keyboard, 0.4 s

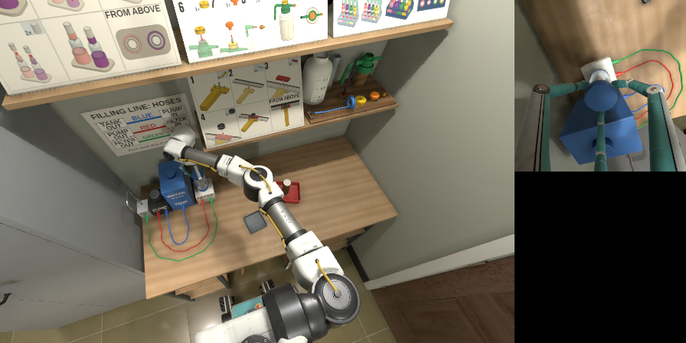R -293 979 597, 0 100 0, -53 -1 -85, 50, tips 0 -31 198, 27 16 199, -27 17 199. Camera 2018, 0 84 54, 100 0 0

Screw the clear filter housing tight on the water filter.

> d1 e46 x15
